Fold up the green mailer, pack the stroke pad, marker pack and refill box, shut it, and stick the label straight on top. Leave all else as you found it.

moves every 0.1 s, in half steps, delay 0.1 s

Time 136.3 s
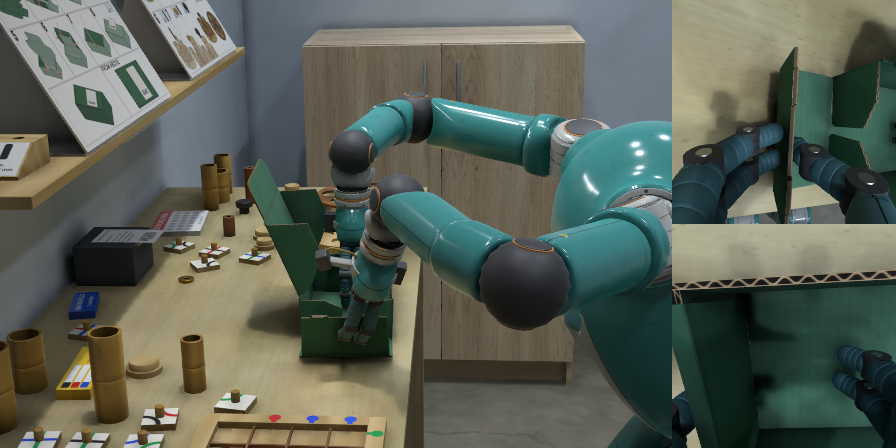C517 R499655662499600502496502400076t500454646i512549646m488547646e529597730 L499646598473589537503462593001t500509646i512492647m488491647e544598507

Lt500486492i500510495m500512494
Lt500477487i500516491m500518491
Lt500476486i500518491m500519490
hold
Lt500478487
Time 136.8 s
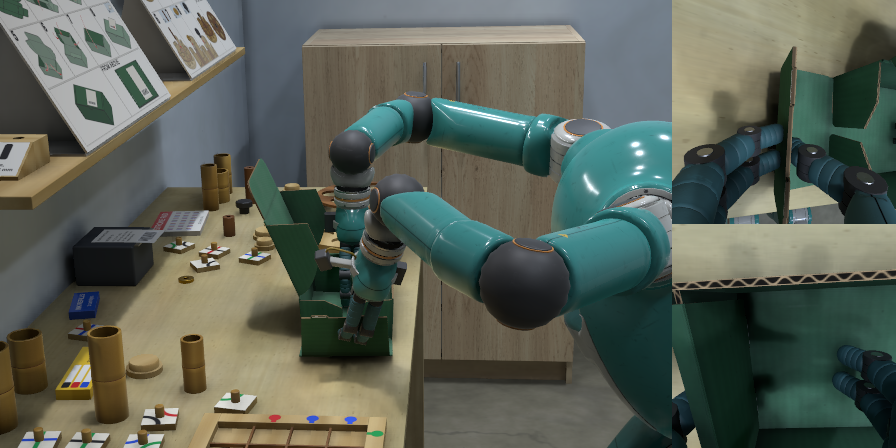C517 R499655662499600502496502400076t500454646i512549646m488547646e529597730 L499646597473589537503463593000t500507645i512493646m488492646e544598507

Lm500519491
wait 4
L499498502
L500492506
L500484513
L499478521498500499500
L500472528496500500500
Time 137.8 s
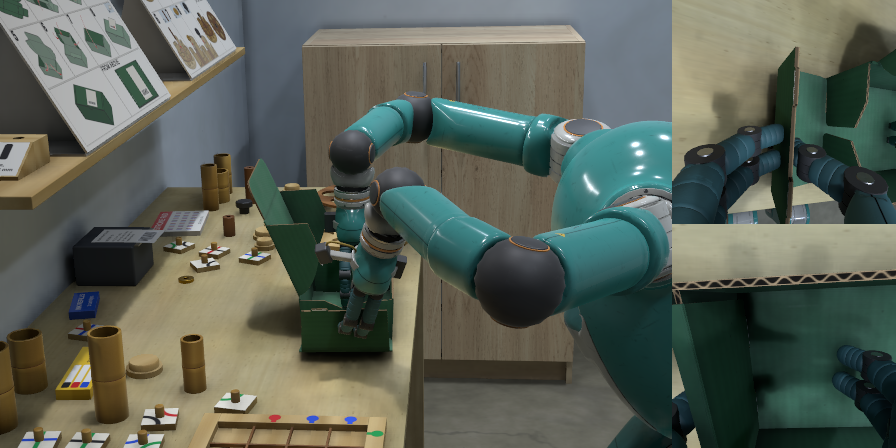C517 R499655662499600502496502400076t500454646i512549646m488547646e529597730 L499644599473589536503463593000t500507645i512493646m488492646e543597508

L500470534487500500500e453490540
L500472540475500499500e430486568
L501474549468500501500e420484590
L501478556468500501500e424480600
L502484558471500502500e436480604
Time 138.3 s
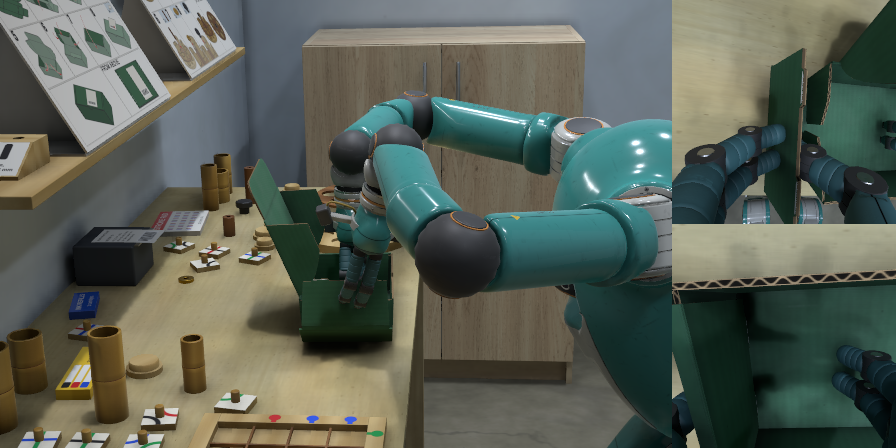C517 R499655662499600502496502400076t500454646i512549646m488546646e529596730 L500636608473595517503484599000t500508645i512494646m488491646e528594522

Rt500505500i500495501m500496501 L500490562476500502500i500516492m500521490e448480600
Ri500494501 L500500562481500499500e460484590
Rt500506500 L501508560487498500500
L500514545
Rt500505500i500495501 L500516523500500500500
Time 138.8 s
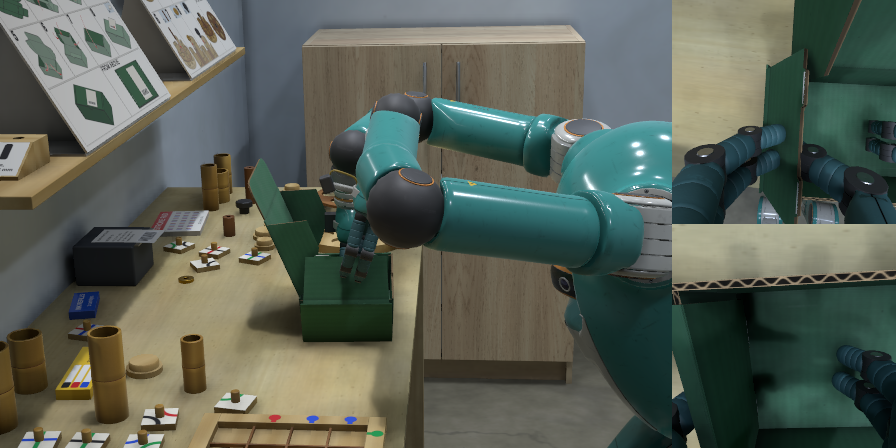C517 R499655662499600502496502400076t500454646i512549646m488546646e529597730 L500632622472596497503504600000t500508645i512494645m488491646e515588548

Rt500504500
Rt500503500i500495501m500497501
hold
Lt500487493i500509496m500510496
L497514501t500499500i500501500m500501500
L497510501t500501500i500498500m500499500
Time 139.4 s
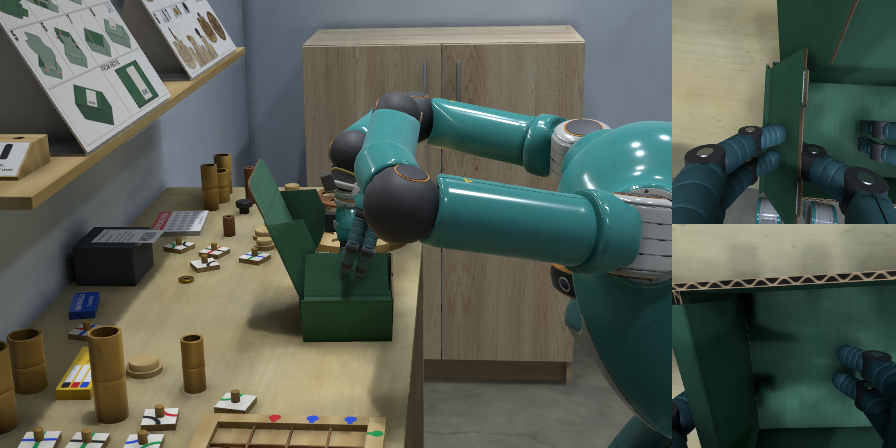C517 R499655662499600502496502400076t500455646i512549646m488547646e529597730 L500632623471596496503505600000t500509646i512494645m488491646e514588551

L497506501t500502500i500497500m500497500
L498492493509500499500t500503499i500496500m500497500
L496470475518500498500t500508499i500491500m500492500
L496456458526500499500t500515499i500485500m500486500
L497456450530500498500t500512500i500488501m500484500
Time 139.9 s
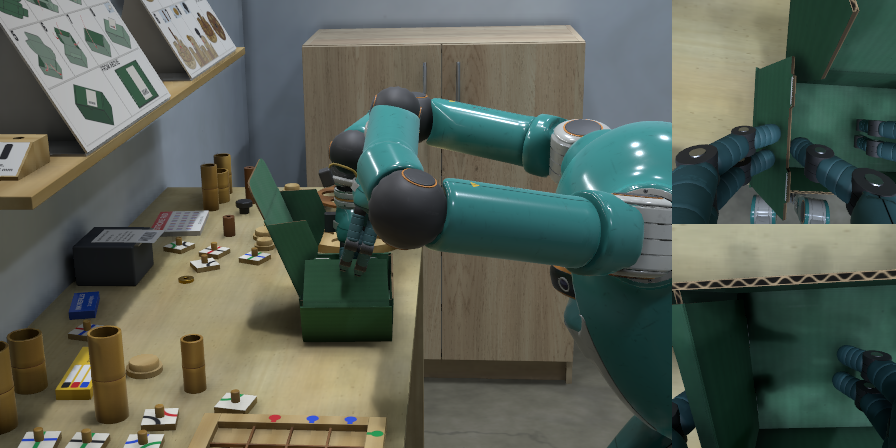C517 R499655662499600502496502400076t500455646i512549646m488547646e529597730 L500627619472596508504493600017t500518645i512485646m488482646e518588541

L497468439535500498500t500507500m500492500
L497490422541500498500i500497501m500498500
L497514411546500498500m500504500e621524359
L495534415546502498500i500499500e644510370
L496548430543502499500e640496405
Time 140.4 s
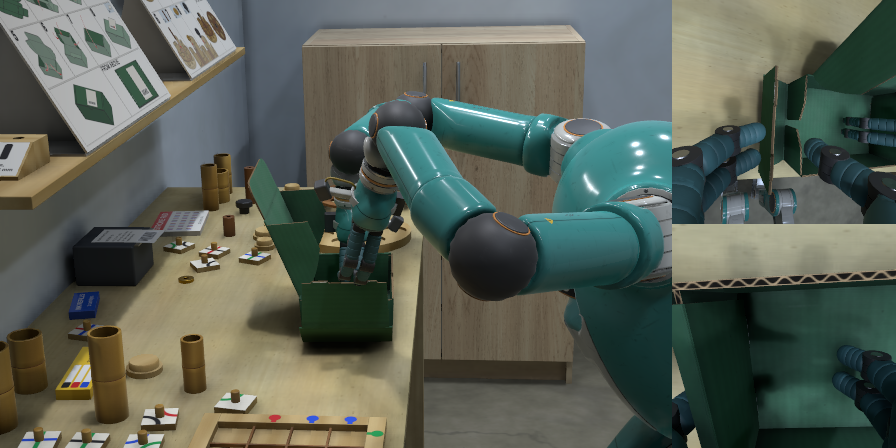C517 R499655662499600502496502400076t500455646i512549646m488547646e529597730 L500625601474588540503459591031t500525645i512477647m488475646e537592514

L497562452537500499500
Rt500506500i500493501m500495501 L496554471526500499500
Rt500507499m500494500 L497528486513500500500
hold
Rt500506500m500495501
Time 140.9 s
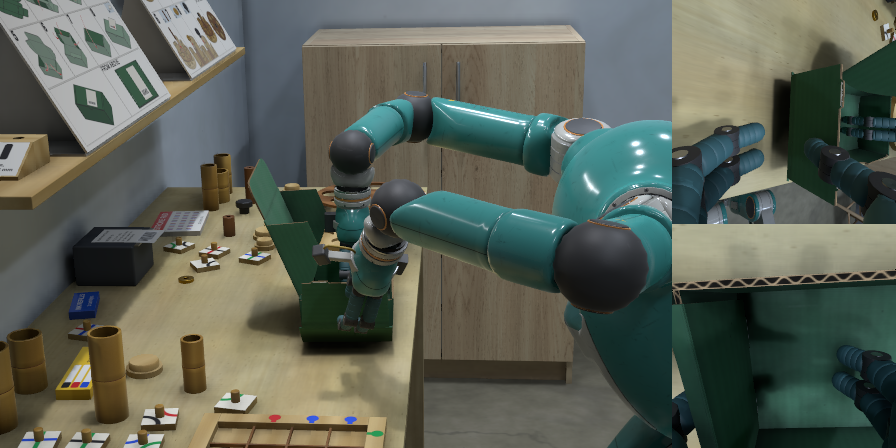C517 R499655662499600502496502400076t500455646i512549646m488546646e529597730 L499636592474576560503438579030t500525645i512477647m488477646e561590499

Rt500504500i500494501m500496501
Rt500502500i500496501m500497501 L499508504503500499500
Rt500502500m500498501 L498524510507500498500
L497534514509498499500
Rt500502500i500497501 L497538514509498499500
L498530523509500499500
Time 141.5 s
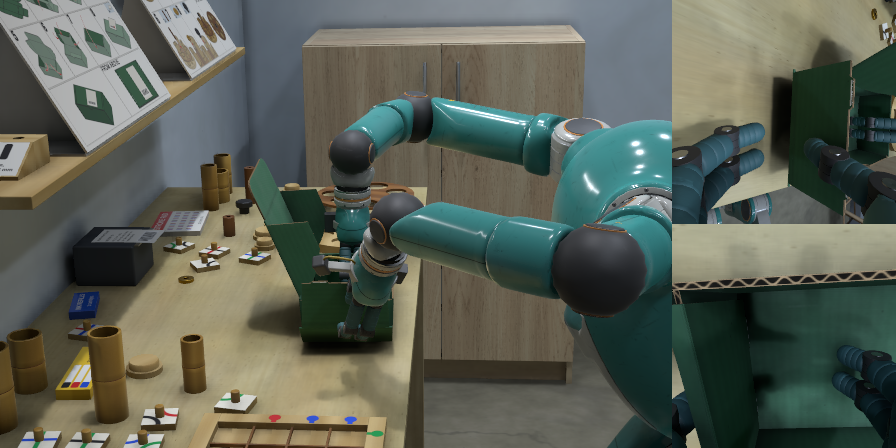C517 R499655662499600502496502400076t500454646i512549646m488546646e529597730 L499640594474573564502435576030t500525645i512477647m488477646e560592499

Ri500496501 L499514538509500499500
L499500549509500499500
L499492555509500499500
L501492556511500500500
L501496556513500500500
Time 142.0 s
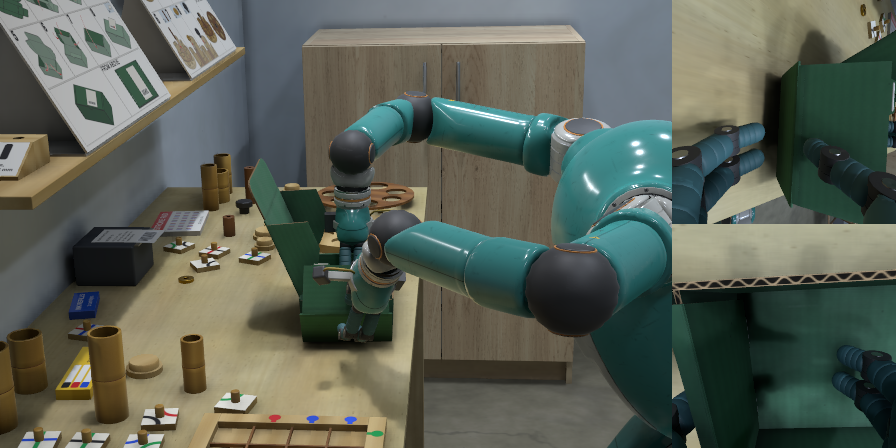C517 R499655662499600502496502400077t500454646i512549646m488546646e529597730 L499642604475568569502429570030t500524645i512477647m488477646e554598501

L500504551515500499500
L498514551517500500500t500501501
L499518542506500500500
L500514528485500501500t500503501e460508528
L499508515470500500500t500502501e455494535
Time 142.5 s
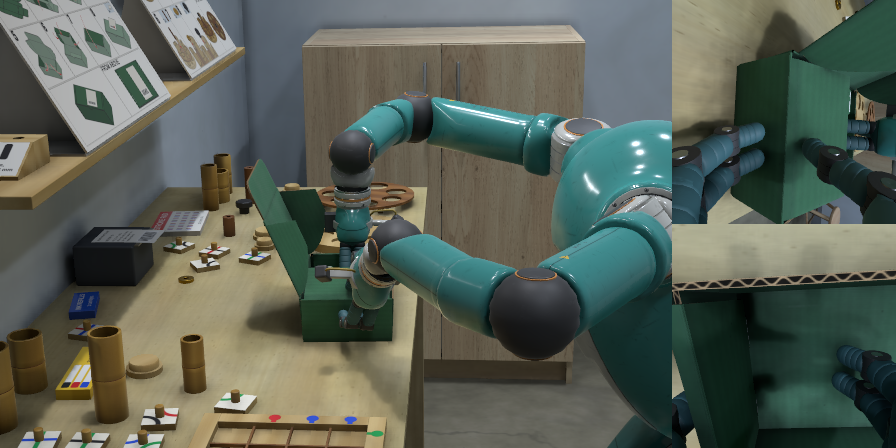C517 R499655662499600502496502400076t500454646i512549646m488546646e529597730 L500643618475560576502422562030t500524645i512477647m488476646e545605505

Rt500505500i500496501m500498501 L500512513466498500500m500502501e451498539
L498516510472498500500e460500532
Rt500506500i500495501m500497501 L498524506485500501500
Rt500505500 L497528501498500499500m500504500
L499530497511500498500t500498499
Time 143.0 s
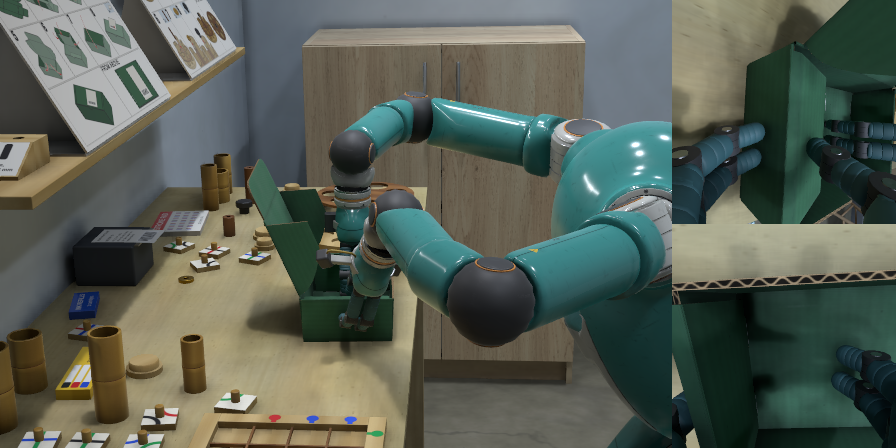C517 R499655662499600502496502400076t500454646i512549646m488546646e529597730 L500647620474576560503438579034t500527646i512477647m488474647e536605513

L499526497515500499500m500505499
L499516497
Lt500496499m500506499
Lt500495499i500502500m500504500
Rt500504500i500496501 Lt500492498i500504499m500505499
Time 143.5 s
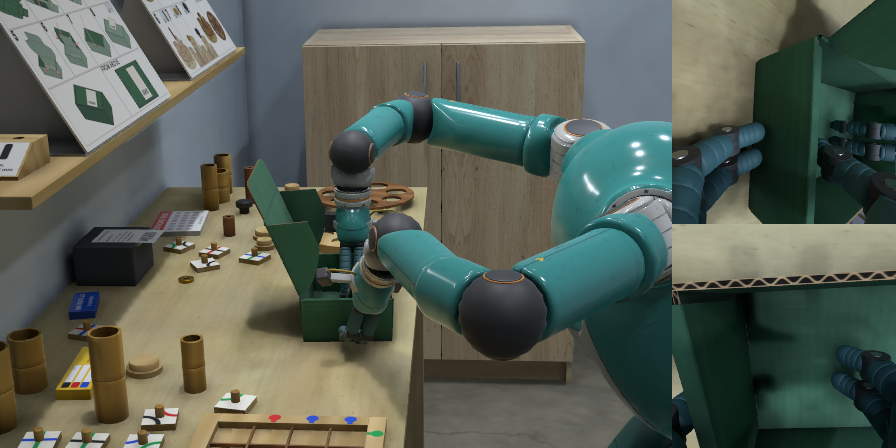C517 R499655662499600502496502400076t500454646i512549646m488546646e529597730 L500650619475571566502433574034t500527646i512477647m488475647e539607510

Rm500498501
Rt500503500
Rt500504500
Ri500495501m500497501 Lt500496499m500504499
Rt500505500 Lt500497499i500499500m500503499
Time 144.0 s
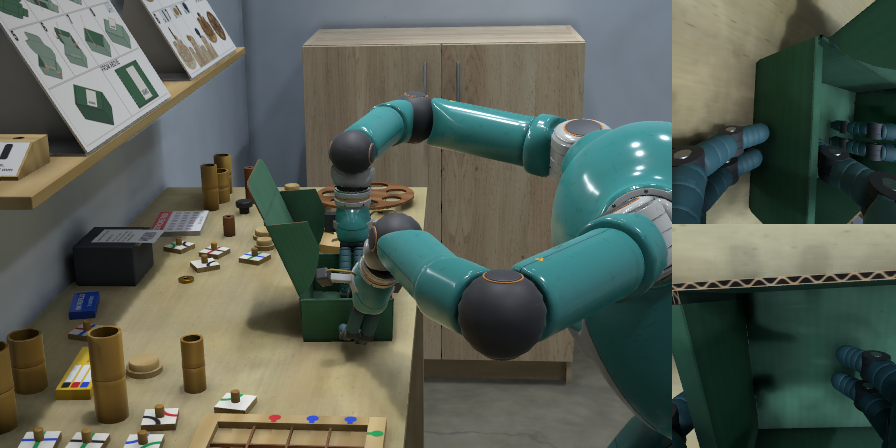C517 R499655662499600502496502400076t500454646i512549646m488546646e529597730 L500651619475571565502433574029t500524645i512480646m488475646e539607510

Lt500496499i500500501m500504499
L499498502494500500500t500491497i500504499m500508498
L500492500485500499500t500490496i500505498m500509498
L498492499481500499500t500489497i500507498m500511498
Rt500504500i500496501 L498494499483500500500t500489497i500507498m500510498
L498496499485498501500t500490497m500510498
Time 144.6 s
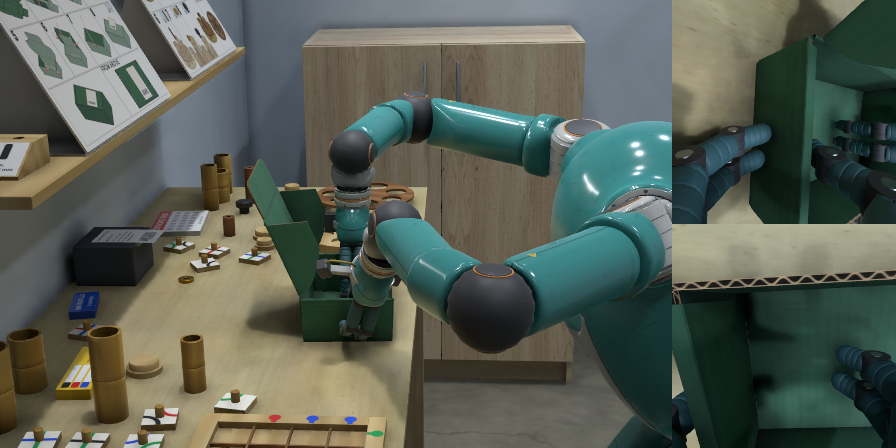C517 R499655662499600502496502400076t500454646i512549646m488546646e529597730 L500650619475578557503441581022t500520644i512483645m488478646e534606514

Rt500503500m500498501 L498498499489498500500t500489496i500507498m500511497
Lt500489496i500508498m500511497
L498498499498500499500t500488496i500508498m500511497
L496500500489502496500t500487495i500508498m500512497
Rt500505500i500495501m500496501 L493502502476504489500t500486494i500509497m500512496
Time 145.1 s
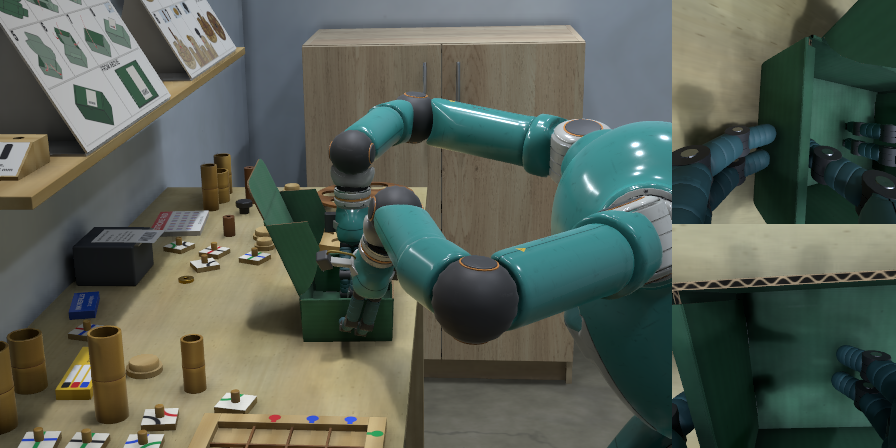C517 R499655662499600502496502400076t500454646i512549646m488546646e529597730 L500649619475583550502448586016t500518644i512486645m488482645e531605518

L492502504471504487500t500485494i500510497m500513496
Ri500494501 L490504505469504486500t500484494i500511497
L489508502467504486500t500484494i500512496m500513496
Ri500495501 L488510504467504486500t500484493i500513495m500514495e463484561
Rt500504500m500497501 L486512503467504486500t500483493i500514494e466484562
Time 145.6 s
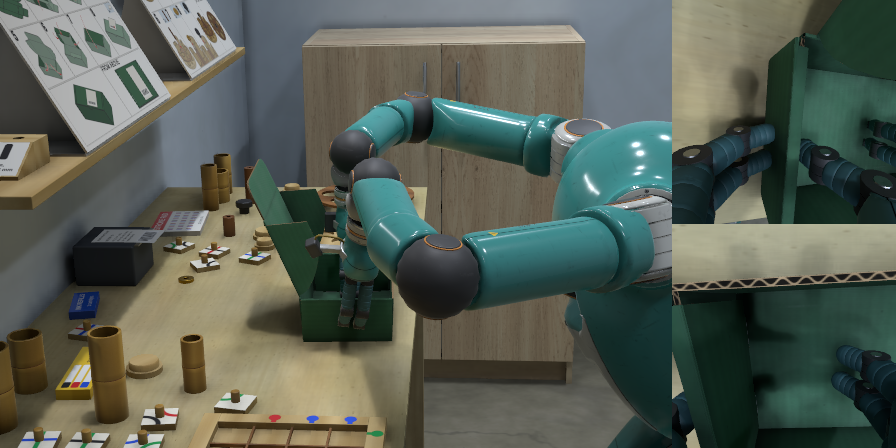C517 R499655662499600502496502400076t500454646i512549646m488546646e529597730 L499649620487596526502474596013t500516643i512486645m488484646e520601533

Ri500496501 L486514503469504486500e470486564
Rt500503500 L489514500480502490500t500483493i500516493m500515494e482494542
L490514498491500495500i500518493m500516493e493506514
Le496510505
L491514497498500499500t500481491i500517493m500517493
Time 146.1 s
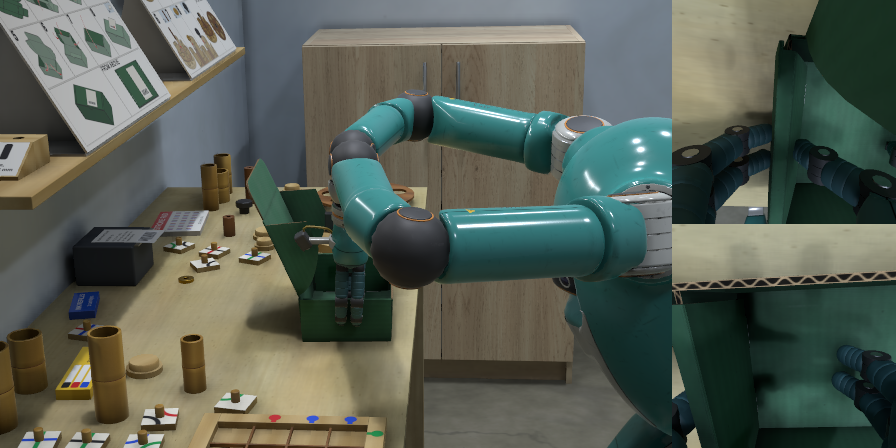C517 R499655662498600502496502400076t500454646i512549646m488546646e529597730 L498649620495599510503490600012t500514642i512485646m488484646e516599542

R503516503t500505500i500495501
R502486505t500502500i500497501m500499501 L494510498
R504450508508500496500t500495500i500502501m500504501 L496506499
R501420503503504499500t500488500i500508500m500509500e503454491 L498502499
R506414500498510499500m500510500e511450500 L502498501
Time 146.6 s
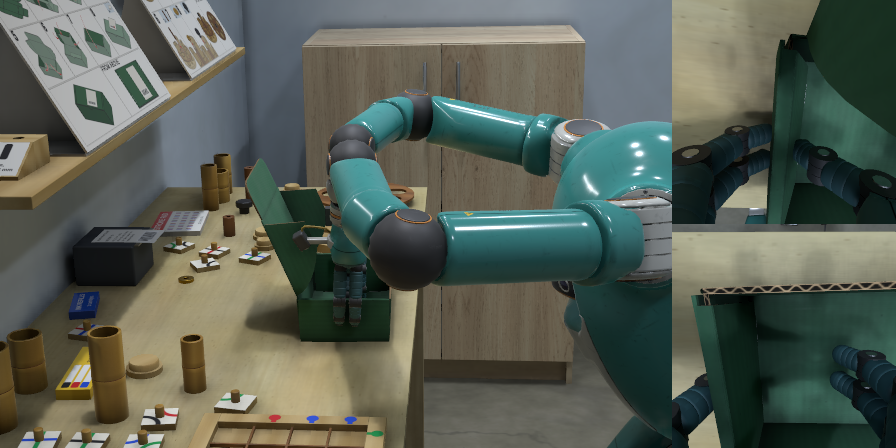C517 R500648663500600504496504400077t500454646i512548647m488547647e530592730 L497649620495599509503491600012t500514642i512485646m488484646e516599542

R521430489485526499500 Lt500483492
R538448478473544498500i500503500 Lt500488496i500513495m500513495
R544460474468552501500 L500498500
R545468470466556500500
R546472468463556495500 Lm500512495
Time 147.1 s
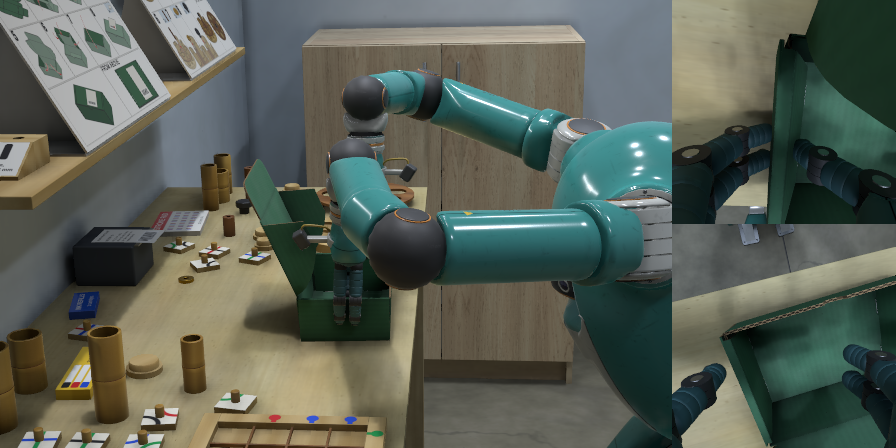C517 R507633659499599487468487406093t500445646i512555647m488555647e535587735 L498649620495599509503491600013t500514643i512485646m488484646e516599542

R542476467462554492500
R535488462463550486500
R529500457461546479500e522510527
R521512455459542472500
R514518450459538468500
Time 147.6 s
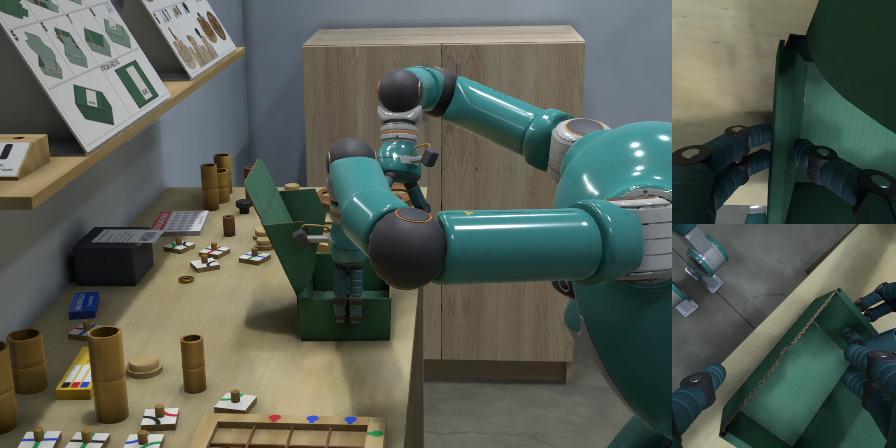C517 R518628646495588452423466446094t500444646i512555647m488555647e543589746 L498649620495599509503491600013t500514643i512485646m488484646e516598542

R512524449458536465500
R512524449457534467500
R512524449457534467500
R512524449457536467500
R512522449459536468500
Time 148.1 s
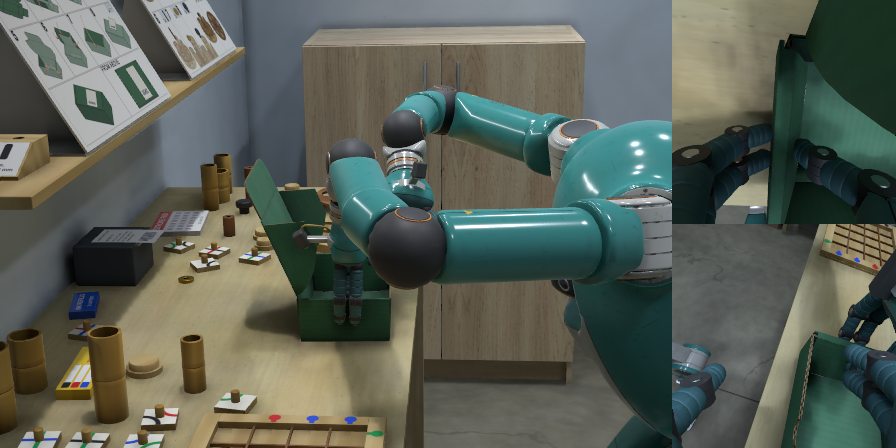C517 R521633633499566425404479483094t500444646i512555647m488555647e544598749 L498649620496599509503491600013t500514643i512485646m488484646e516598542

R514520452461534468500e495530496
R510514467472522479500e496520499
R507504488
R501500498
R500500500500500500500
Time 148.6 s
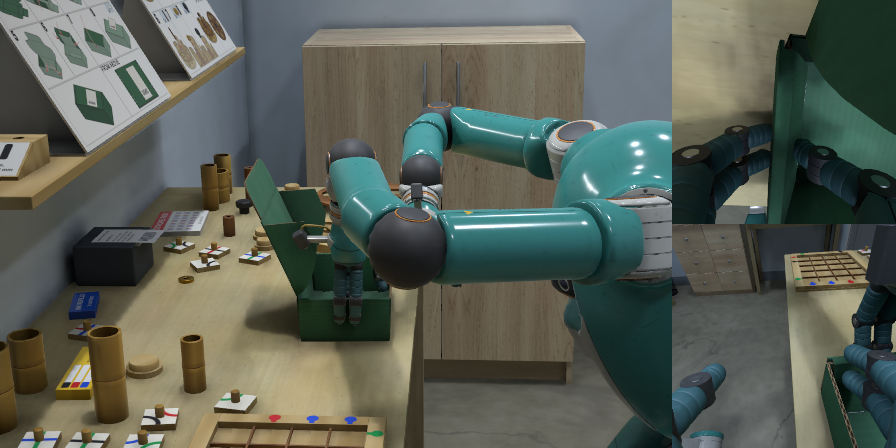C517 R524637623491544411400500510094t500444646i512555647m488555647e543605749 L498649620496599509503491600013t500514643i512485646m488484646e516598542

hold
hold
hold
L502500501
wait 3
Lt500492496i500508497m500507497
Lt500499500i500501500m500501500
Lt500501500i500499500m500499500
Lt500503500i500498500m500498500
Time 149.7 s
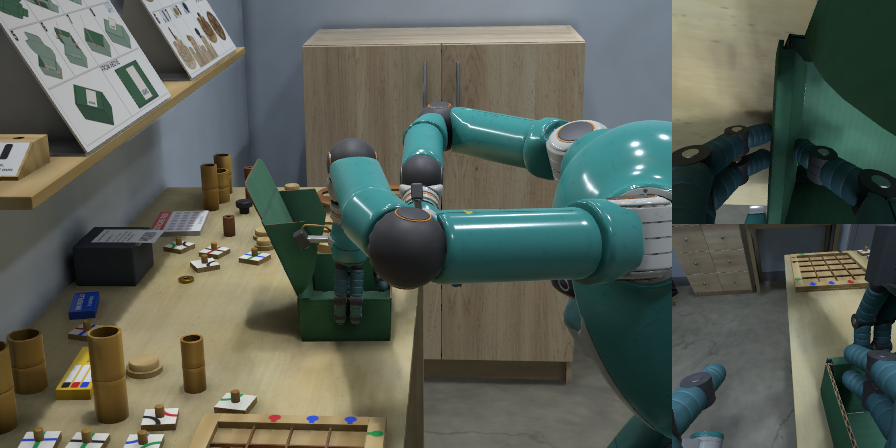C517 R524637623491544411400500510094t500444646i512555647m488555647e543605749 L498649620496599509503491600014t500514643i512484646m488483646e516598542

Lt500503500i500497500m500497500
hold
Lt500501500
hold
L498506499
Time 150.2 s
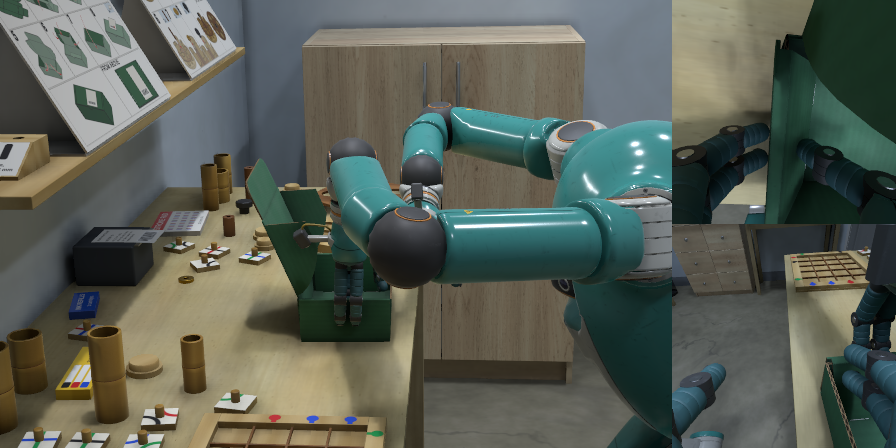C517 R524637623491544411400500510094t500444646i512555647m488555647e543605749 L498649620496599509503491600021t500519644i512480647m488480647e516598542

L497516497500502500500
L495526496
L493528495500502500500
L493524497
Li500500499
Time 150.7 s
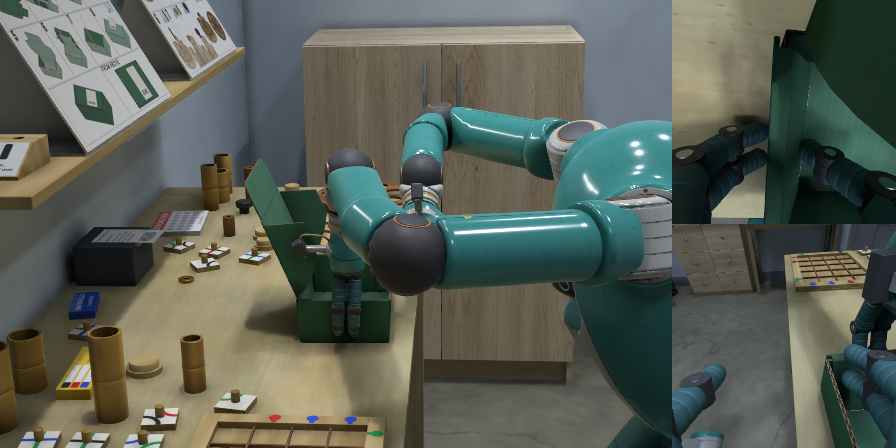C517 R524637623491544411400500510094t500444646i512555647m488555647e543605749 L497653620496599509504491600022t500519644i512480647m488479647e516601541

Lt500498499
Lm500500499
hold
Lt500499501i500503500m500504499
Lt500492499i500509498m500510498
Lt500486495i500514496m500515496
Lt500485494
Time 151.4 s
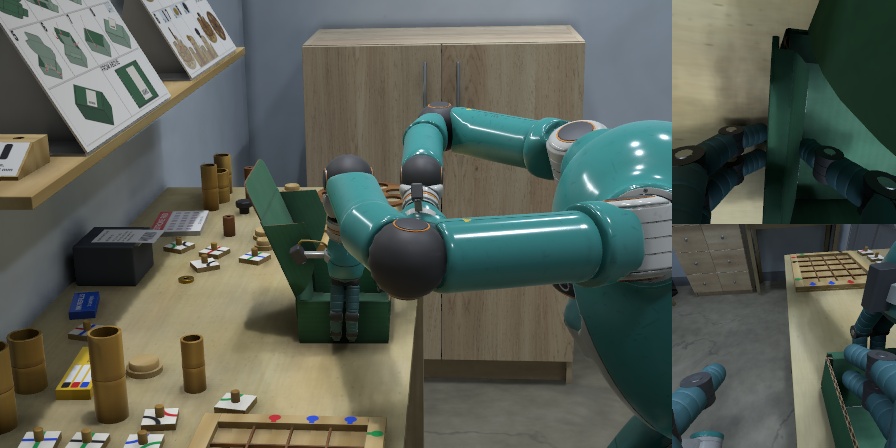C517 R524637623491544411400500510094t500444646i512555647m488555647e543605749 L496654619496599509504491600021t500519644i512481646m488481646e516601541

hold
Lt500484494i500513496m500514496
Lm500514495
hold
hold
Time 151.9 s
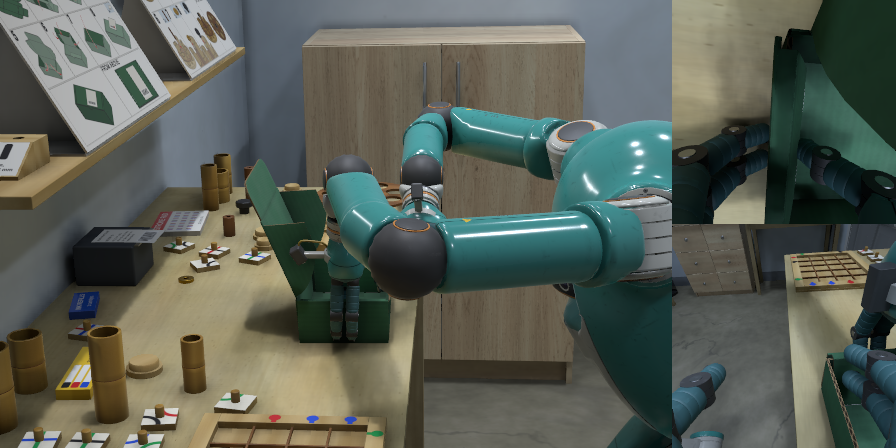C517 R524637623491544411400500510094t500444646i512555647m488555647e543605749 L496655619496599509504491600017t500517644i512482646m488482646e516602541

hold
hold
hold
hold
hold
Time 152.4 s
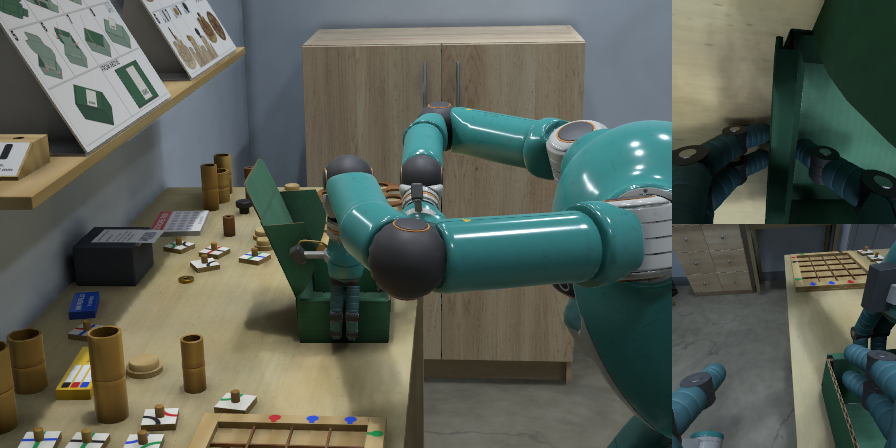C517 R524637623491544411400500510094t500444646i512555647m488555647e543605749 L496655620496599509504491600016t500516644i512483646m488482646e516602541

hold
L499500497506500500500
L500500496515500499500
L500500496520500499500
L501500498518500498500t500485494i500512496m500513496
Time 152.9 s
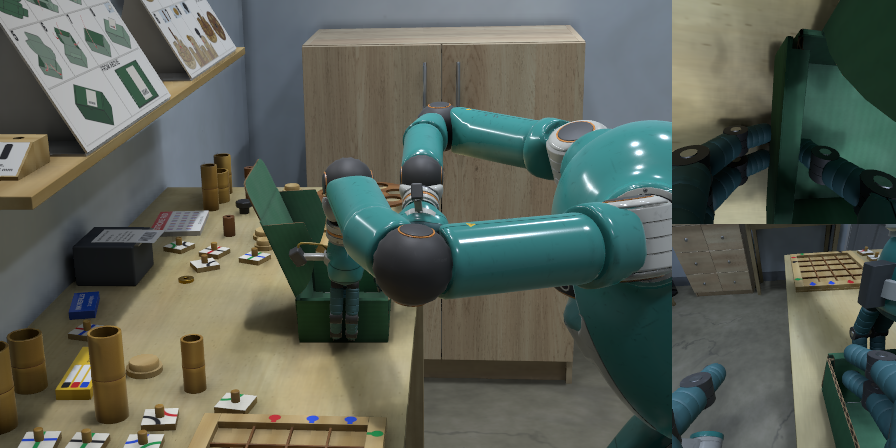C517 R524637623491544411400500510094t500444646i512555647m488555647e543605749 L496655619496599516504484599015t500516644i512484646m488483645e517602538

L501498498518500498500
L500498496519500501500
L500498496517500500500
L499498497513500499500
L500500500509500499500
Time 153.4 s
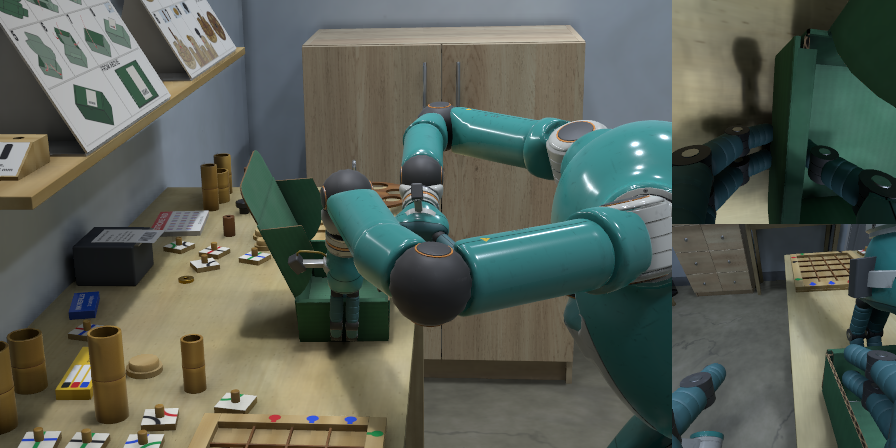C517 R524637623491544411400500510094t500444646i512555647m488555647e543605749 L496654619497595532504468595014t500516644i512485646m488485646e521605530

L500500500
hold
hold
R485498518520502499500
R473498533540502496500
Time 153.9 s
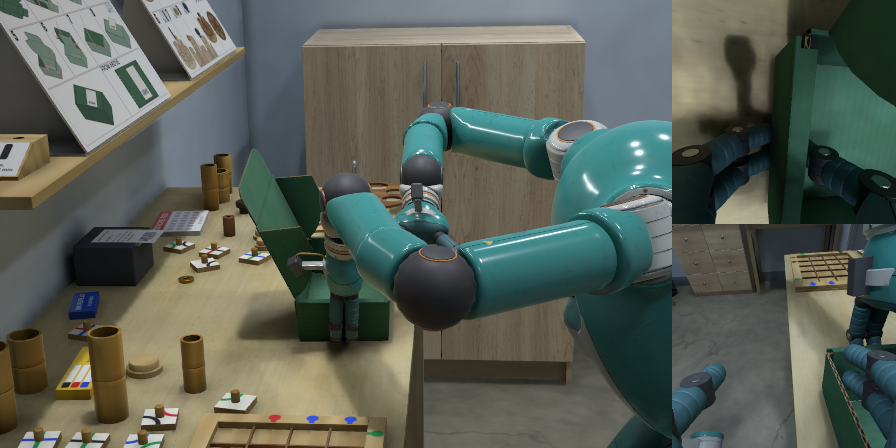C517 R522637625491549413401500510094t500444646i512555647m488555647e543603749 L496654619497594534504466594013t500516644i512485646m488485646e522606528

R479506527547502494500
R493518514549500495500
R497524507549500495500
R499524504548500497500e458456435
R499528502542500496500 Lt500484493m500510497
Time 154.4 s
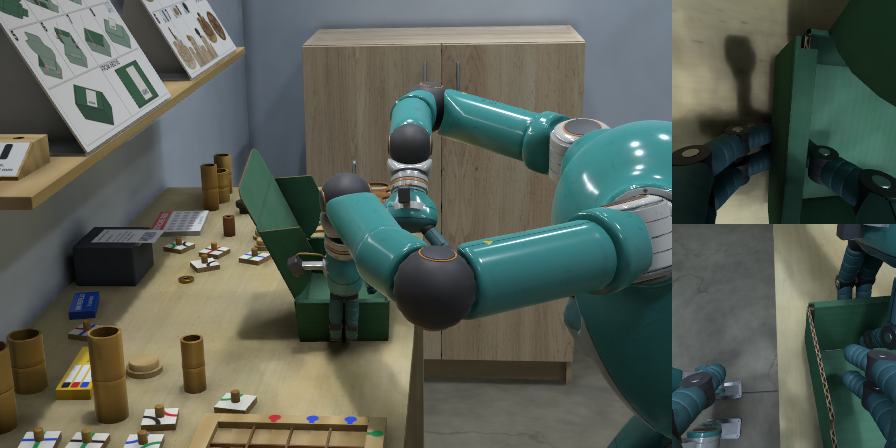C517 R520642630494582443401500511094t500444646i512555647m488555647e535592737 L496654619497594534504466594013t500515644i512485646m488485646e522606528

R499532502533500497500
R500532500520500499500
R499530497509500499500
R501528498
R501528498503500499500
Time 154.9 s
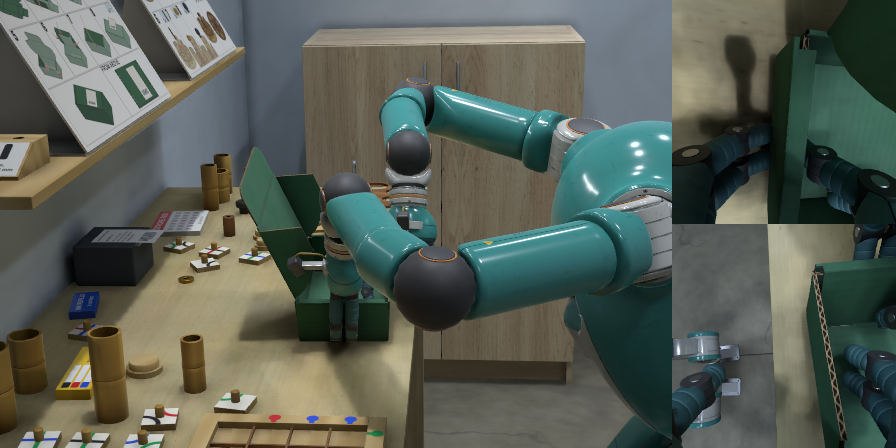C517 R520651630496591458401500511094t500444646i512555647m488555647e530591729 L496654619497594534504466594012t500514644i512485646m488484646e522606528

R501528498
R501526498502500501500 Lt500485493i500512496m500512497
R501516498m500499500
Rm500499500 Lt500484492i500512496m500513496
R500512500m500499500 Lt500483490i500514494m500515494
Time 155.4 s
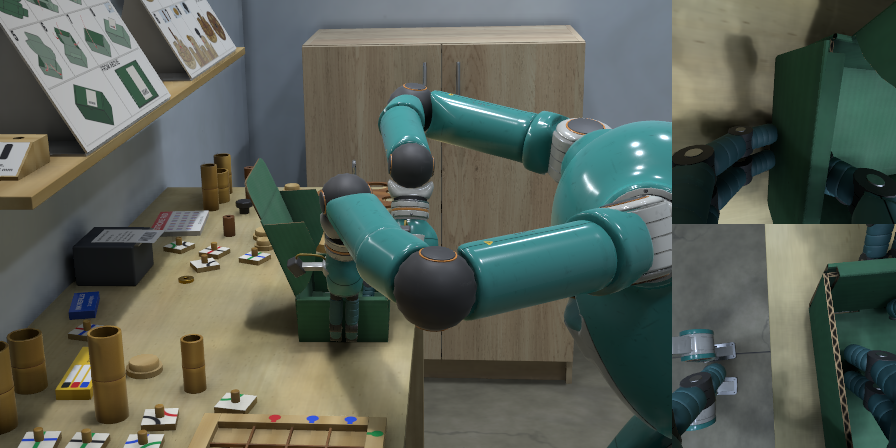C517 R520654629494591459401498511094t500444646i512555647m488555646e529593728 L496654619497594534504466594006t500511643i512488645m488487646e522606528

Lt500481489i500516493m500517493
hold
R502510501500500494500 Lt500480489i500517493m500517493
Rm500500501
hold
Rm500500502 L501496503500500500500
L501496503494500500500
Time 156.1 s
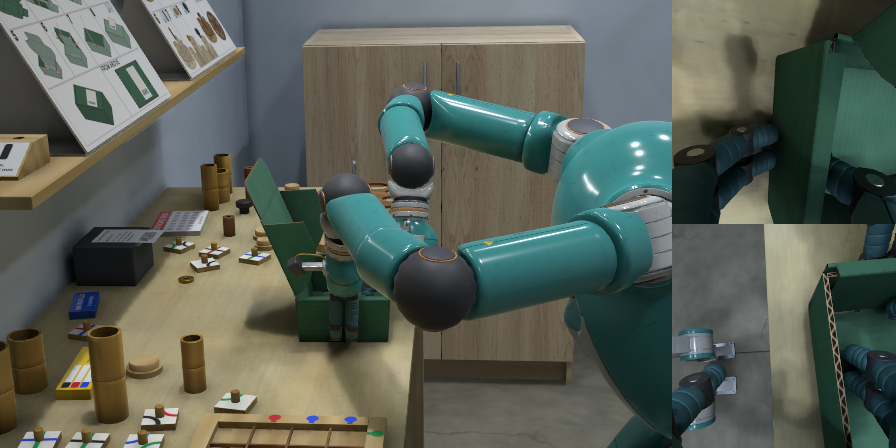C517 R520654629494591460401498511094t500444646i512555647m488555646e528592727 L496654619497594533504467594005t500510643i512488645m488487646e522606528

R502506501 L500496504487500501500
R501484503498500495500 L502496505485500501500
R501458503493500495500e512480513 L502496505483500500500
R502442501481500499500 L499498504482500502500t500482490i500515493m500515494
R503444499471500502500m500500499 L499500504482500502500t500488494i500511496m500511497
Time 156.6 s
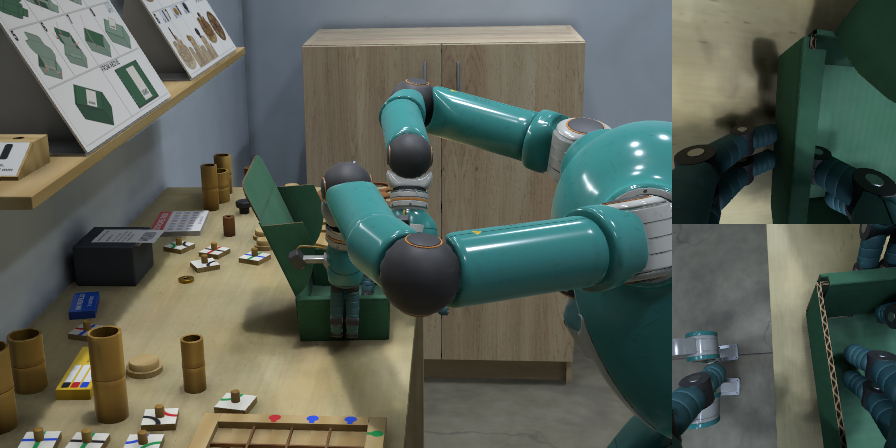C517 R520648630495590457401500511094t500444646i512555647m488555647e530590729 L497654619497598520504480598004t500510643i512488645m488488646e519604534

R501458496463498503500 L501500503483500500500
R501466492454498504500 L501500503487500501500i500511495m500511496
R502474488452500503500 L500500500493500502500t500487494i500513495m500513495
R504480484451500505500
R503490475451500505500e523546530
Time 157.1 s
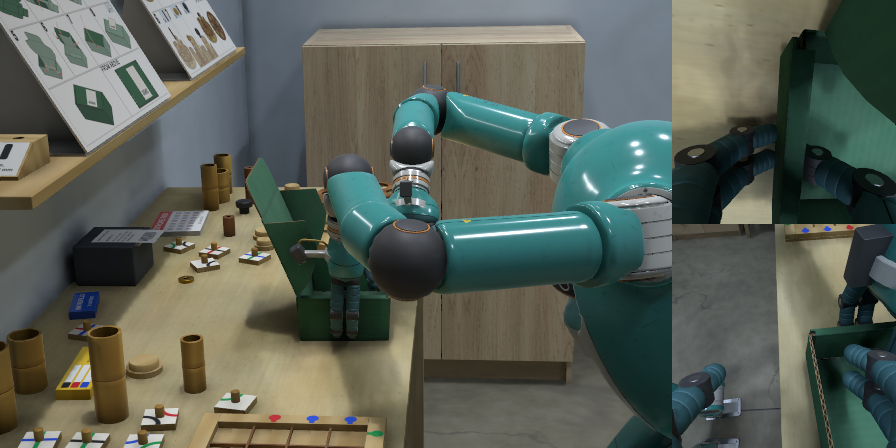C517 R520637626492563423401500511094t500444646i512555647m488555646e540598745 L497654619495599509504491600004t500510643i512488646m488488647e516602541

R503500469454500504500e512550515 L500500500500500500500
R503504480471500502500
R503502493489500502500
R501500498 L500500500
hold
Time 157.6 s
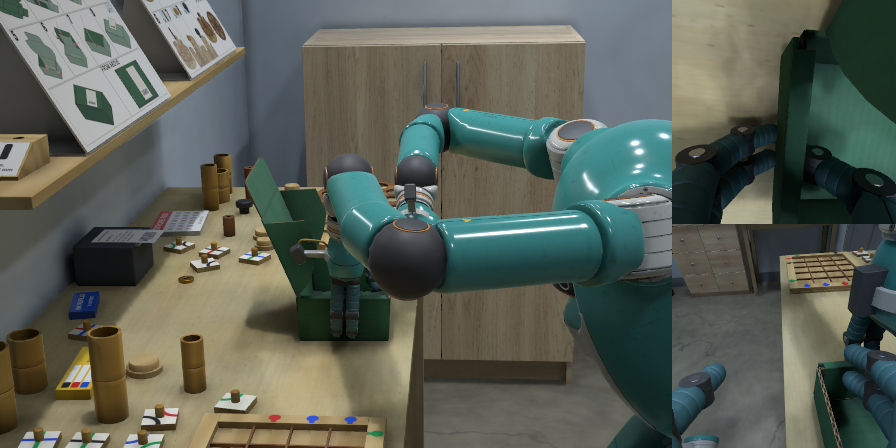C517 R521637622490544411401500511094t500444646i512555647m488555646e542606747 L497654619495600509504491600004t500510643i512488646m488488646e516602541

R498502499
R498512493496500499500
R498524489494500500500
R498526489496500500500
R500524489
R500524494
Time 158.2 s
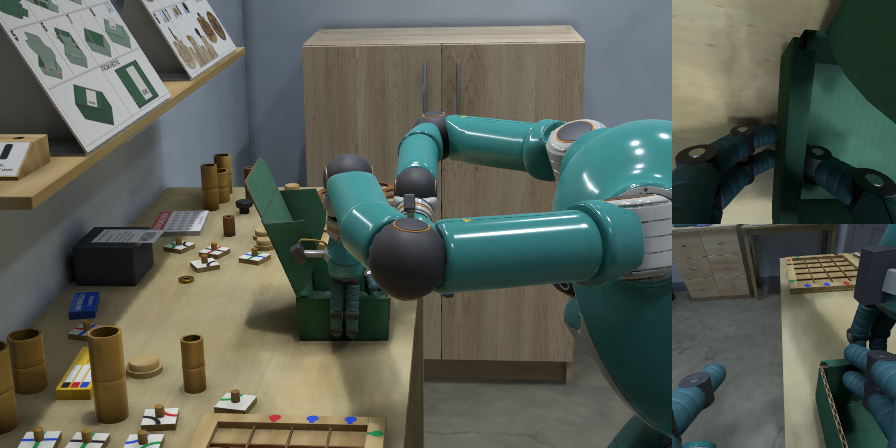C517 R520641620490541409401500511094t500444646i512555647m488555646e541610746 L496654619496600509504491600004t500510643i512488646m488488647e516602541

R501522496 Lt500485492i500514493m500515493
R502522501 Lt500483491i500516492m500518492
R502520501i500499500m500499501 Lt500480489i500518491m500520491
R500518500503500493500m500498501
Li500518491
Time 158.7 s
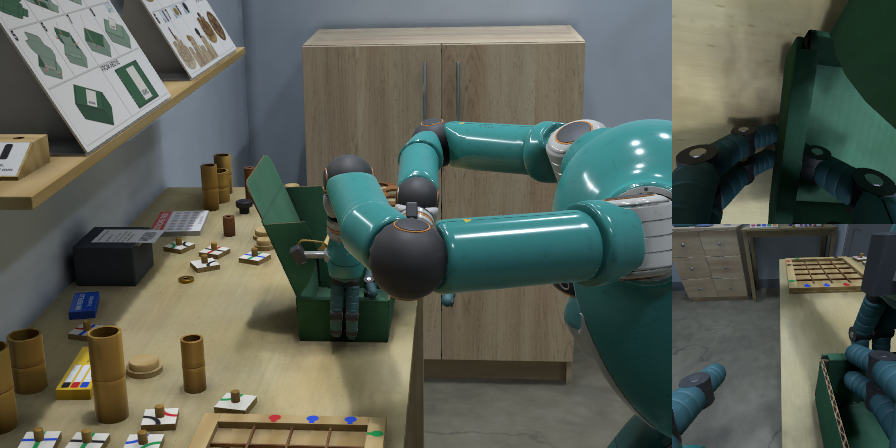C517 R520643619489539409401497511095t500444646i512556647m488556646e541613746 L496655619495600509505491600004t500509643i512489646m488488647e516602541

hold
Ri500498500 Lt500485493i500514494m500515494
Lt500495498i500505498m500505498
Rm500498502 Lt500501500i500499500m500499500
Lt500502500i500498500m500498500
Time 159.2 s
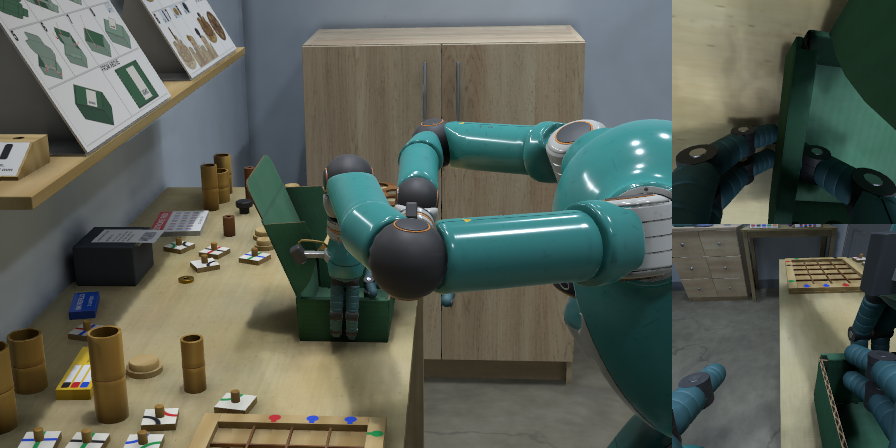C517 R520643619489539409401496511094t500444646i512555647m488555646e541613746 L496654619495600509505491600005t500510643i512488646m488487647e516602541

Lt500503500i500497500m500497500
Lt500504500i500496500m500497500
Lt500514501i500487500m500487499
Lt500518502i500483500m500484499
Lt500516501
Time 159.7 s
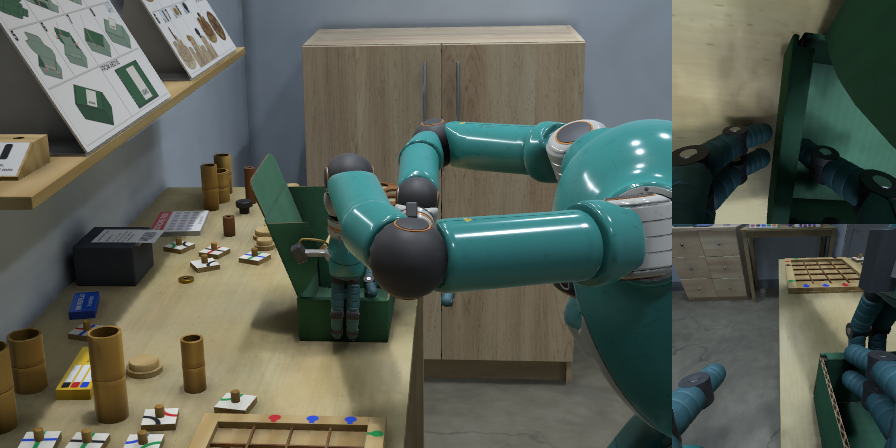C517 R520643619488539409401496511094t500444646i512555646m488555647e541613746 L497654619495599509505491600022t500519644i512480646m488479647e516602541

Lt500510501
Rm500499500 Lm500497500
hold
L498496499t500501500
L498474499t500501500
Ri500498501 L498450499
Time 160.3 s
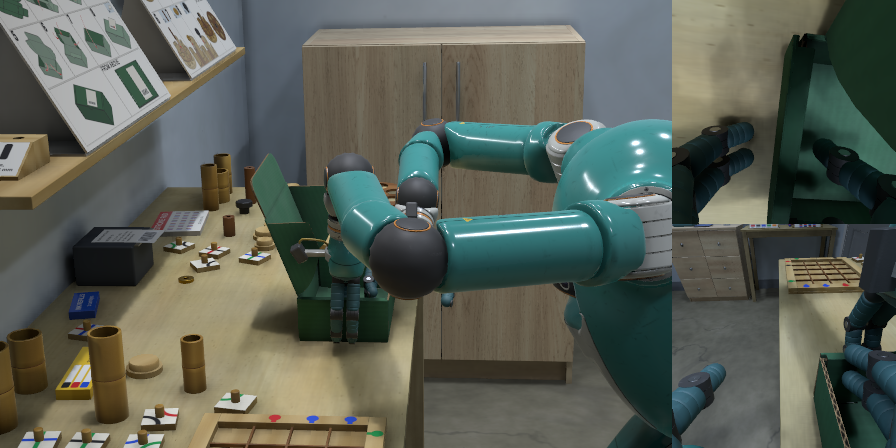C517 R520643619489539409401496511094t500444646i512555646m488555647e541613746 L497653619495599509504491600046t500532645i512468646m488468646e516600541

L500440500
L499442497
L494452487499500502500
L488468476500500506500e513474481
Re495498496 L482484468500500511500e518484468
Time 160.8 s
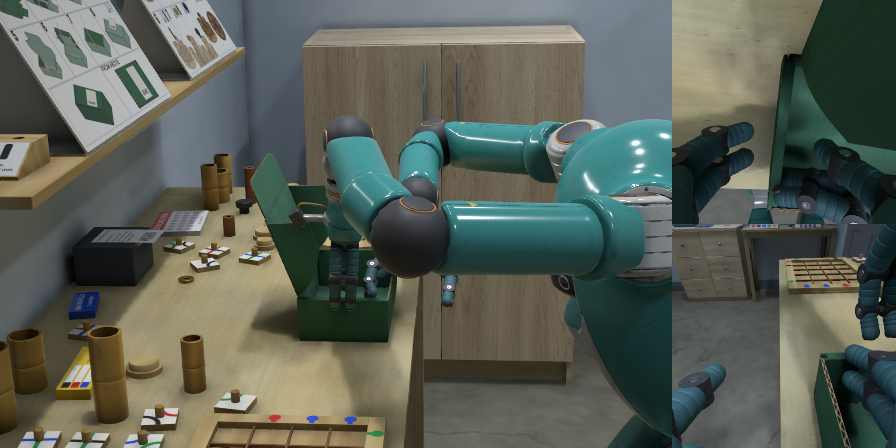C517 R520643619489539409401496511094t500444646i512555646m488555647e541613746 L496638618494599509505491600047t500532645i512468646m488468646e517593540

Rm500499500 L483498464501500513500
L488504474
Ri500497501
L497500501
hold
